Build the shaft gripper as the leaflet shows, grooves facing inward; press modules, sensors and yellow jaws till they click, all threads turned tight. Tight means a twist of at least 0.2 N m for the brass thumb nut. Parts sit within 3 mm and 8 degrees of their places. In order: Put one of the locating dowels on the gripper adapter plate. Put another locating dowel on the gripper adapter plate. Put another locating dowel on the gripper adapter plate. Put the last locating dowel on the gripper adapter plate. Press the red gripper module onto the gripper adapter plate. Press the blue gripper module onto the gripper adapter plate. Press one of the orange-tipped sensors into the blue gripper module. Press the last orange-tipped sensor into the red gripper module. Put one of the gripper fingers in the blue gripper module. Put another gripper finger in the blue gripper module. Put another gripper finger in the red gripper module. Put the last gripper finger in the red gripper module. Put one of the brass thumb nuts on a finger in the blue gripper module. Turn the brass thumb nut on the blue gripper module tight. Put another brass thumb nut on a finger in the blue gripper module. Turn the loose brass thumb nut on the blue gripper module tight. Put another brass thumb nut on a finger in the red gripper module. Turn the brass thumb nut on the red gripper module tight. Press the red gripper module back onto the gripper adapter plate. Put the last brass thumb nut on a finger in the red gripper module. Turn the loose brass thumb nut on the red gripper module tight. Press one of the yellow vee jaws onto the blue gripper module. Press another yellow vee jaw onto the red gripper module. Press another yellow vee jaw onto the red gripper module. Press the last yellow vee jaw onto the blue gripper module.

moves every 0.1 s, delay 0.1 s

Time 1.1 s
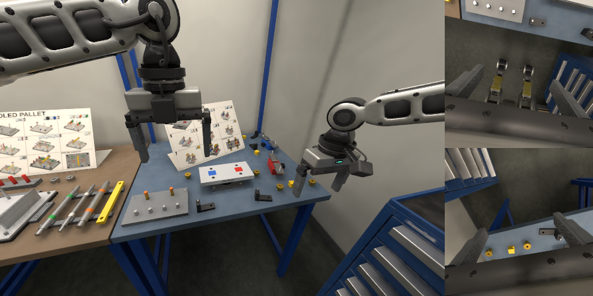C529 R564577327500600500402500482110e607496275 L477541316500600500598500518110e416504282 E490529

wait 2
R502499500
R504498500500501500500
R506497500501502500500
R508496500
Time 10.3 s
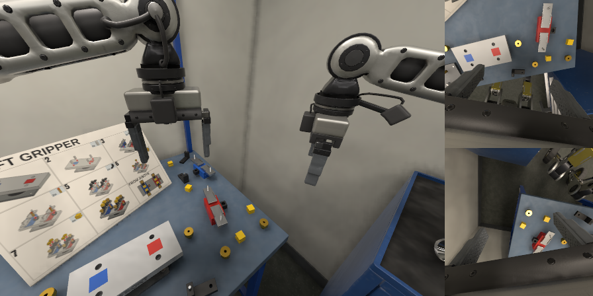C529 R551552322500600500451500413110e612515282 L476541316500600500598500518110e417504283 E490529

R499500500 B500500572
R499500500 B500500574
B500500572
B500500566
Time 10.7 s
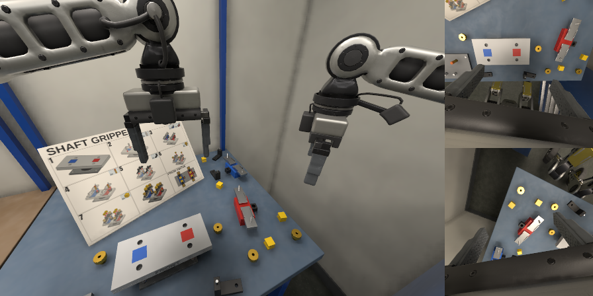C529 R551552322500600500451500413110e612515282 L476541316500600500598500518110e417504284 E490529

B500500558
B500500548
B500500535
R501500499 L501500500 B500500520
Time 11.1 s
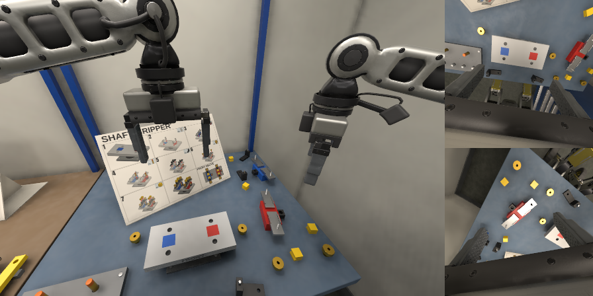C529 R551552322500600500451500413110e610515285 L476541316500600500598500518110e415504281 E490529

hold
R502500500 L502500500
R501500500
hold
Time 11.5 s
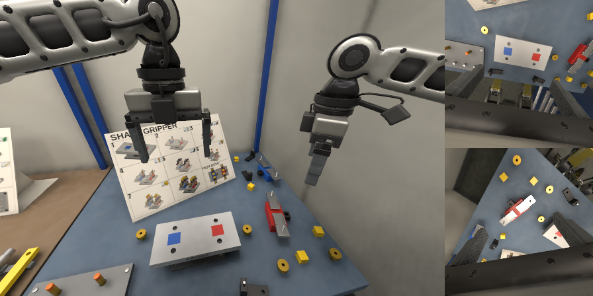C529 R552552322500600500451500413110e610515285 L477541316500600500598500518110e415504281 E490529

hold
E501506
E505527
E510556
E514581
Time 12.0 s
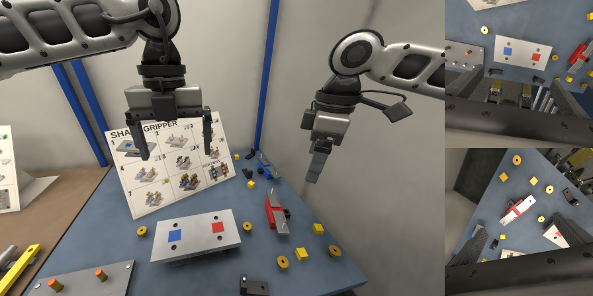C532 R553551322500600500450500413110e611514284 L478540316500600500599500517110e416503283 E491533

E515588
E512572
hold
hold
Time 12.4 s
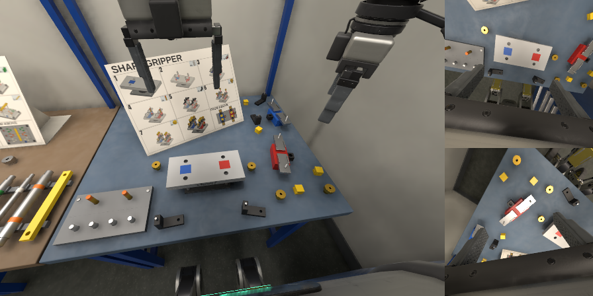C550 R558545322500600500445500416110e614508281 L483534321500600500599500511110e419496291 E494550

hold
hold
hold
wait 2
B498500504
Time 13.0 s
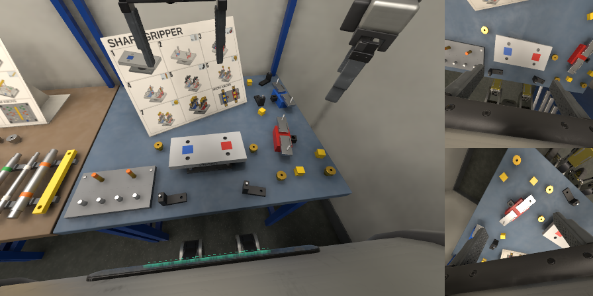C554 R559544323500600500444500417110e615506281 L484533322500600500600500510110e420495293 E494554

B492500517
B484499534
R499499499 B478499546
B478499546
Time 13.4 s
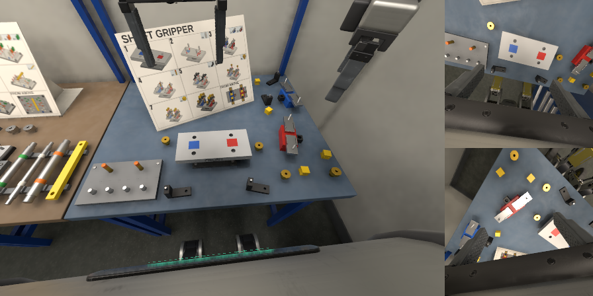C554 R559544323500600500444500417110e615506280 L484533322500600500600500510110e421495295 E494554

L499500500 B484500534
B493500516
R501501501 L502501501
L502501501
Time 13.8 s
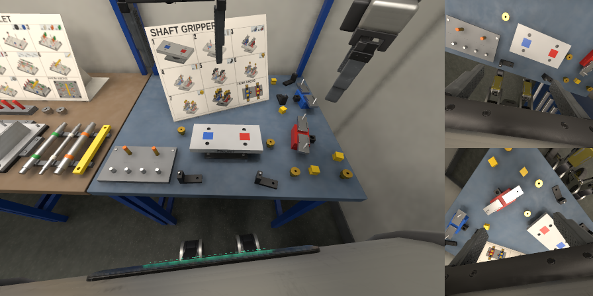C554 R559544323500600500444500417110e615506281 L484533322500600500600500510110e420495293 E494554

hold
hold
hold
hold
L493504495500501500460
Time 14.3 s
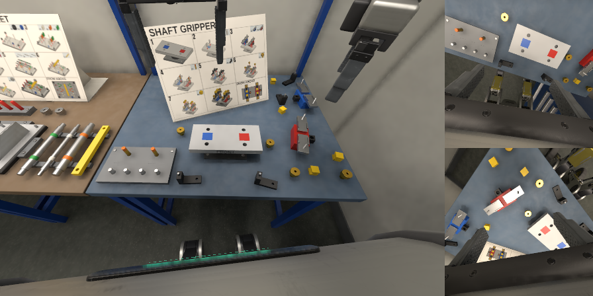C554 R559544323500600500444500417110e614506281 L484533322500600500600500510110e420495293 E494554

L485510490500502500460
L480522488500502500460
L478533486500502500464
L477540485500502500500
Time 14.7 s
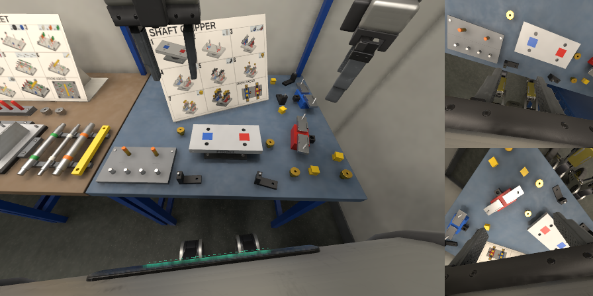C554 R559544323500600500444500417110e615507281 L477540318500600500600500507041e413498291 E494554

L477542485500503500500
L477543485499503500500e473521489
L477543485499502500500e474520487
L478543486500502500500e475521486
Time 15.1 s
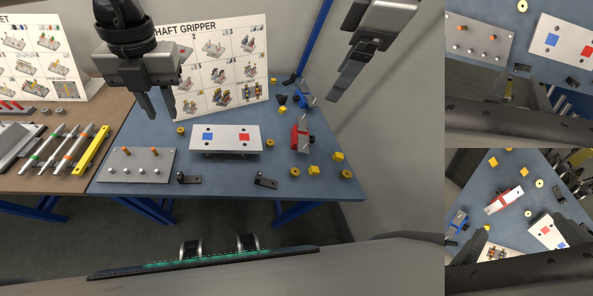C554 R559544323500600500444500417110e615507281 L467558312500600500600500503034e401507288 E494554

L478544486500503500500e478523486
L479545486e479522485
L480544487500502500500
L482541488500502500500
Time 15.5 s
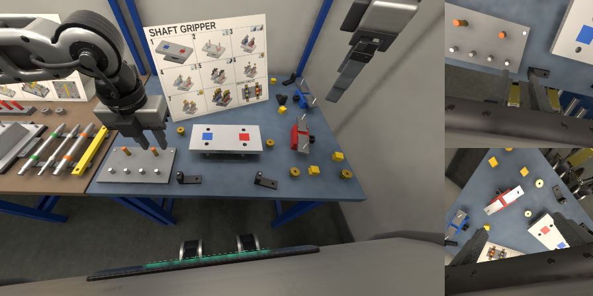C554 R559544323500600500444500417110e615507281 L458577306500600500600500500034e391517281 E494554

L485538490500502500500
L490532493
L494524496
L497513499
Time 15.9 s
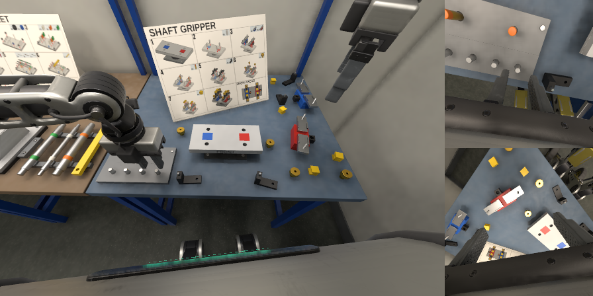C554 R559544323500600500444500417110e615507281 L452594302500600500600500498034e386526276 E494554

L499504500
hold
hold
L501507500
L501513501
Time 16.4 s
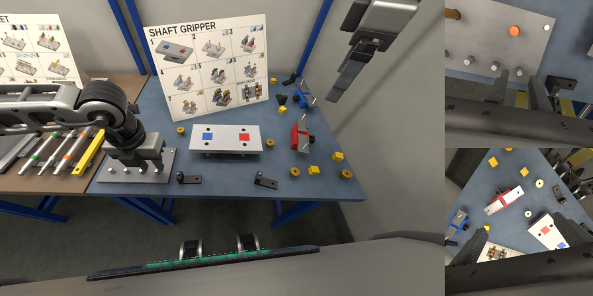C554 R559544323500600500444500417110e615507281 L452595302500600500600500498034e386527276 E494554

L501514501
L500511500
L500506500
L500502500
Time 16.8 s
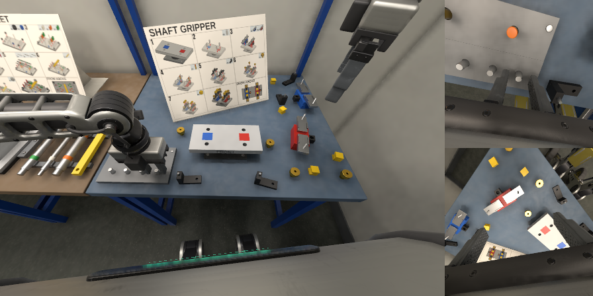C554 R559544323500600500444500417110e614507281 L452600302500600500600500498034e386530277 E494554

L500500500500501500500
L500500500500501500466
L500500500
hold
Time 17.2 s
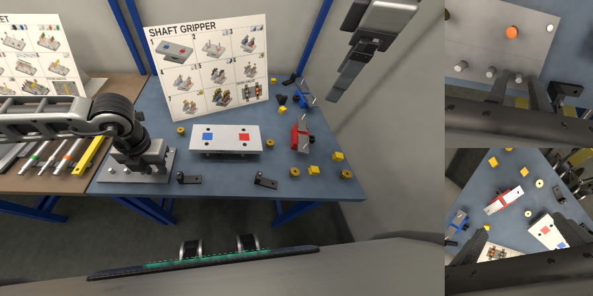C554 R559544323500600500444500417110e615507281 L452601302500600500600500497016e386530277 E494554

hold
hold
hold
L500492500
L502483501
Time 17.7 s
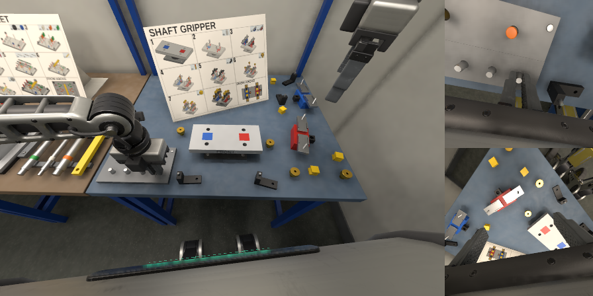C554 R559544323500600500444500417110e615507281 L452600302500600500600500497010e386530277 E494554

L509476505
Re500500500 L518474510e515485517
L530475516
L540478521
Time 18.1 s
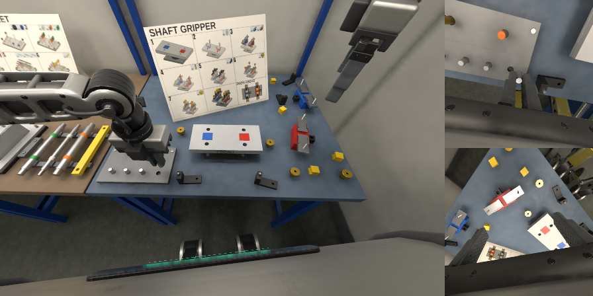C554 R559544323500600500444500417110e615507281 L458590305500600500600500497010e389525280 E494554

L545482524
L545486524
L544490523
L540495521
